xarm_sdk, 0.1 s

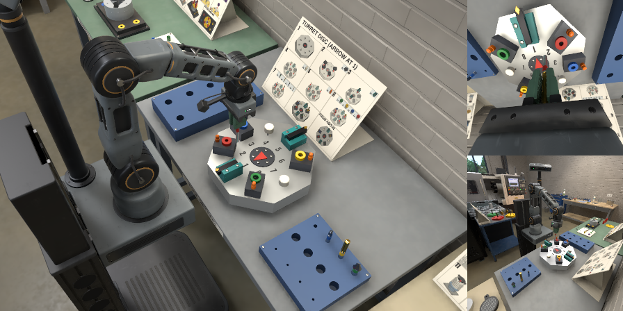R 380 -5 241, 0 -1 -100, 0 100 -1, 9. Base. Camera -91 -718 1153, 34 52 -78, 85 -52 2
arm.set_servo_cartesian([379.7, -5.5, 240.9, -179.4, 0.1, 179.7])
arm.set_gripper_position(84)
base.move(0.0, 0.0, 0.0)

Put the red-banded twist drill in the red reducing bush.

arm.set_servo_cartesian([371.1, 28.8, 230.4, -179.8, -0.1, 179.7])
arm.set_gripper_position(0)
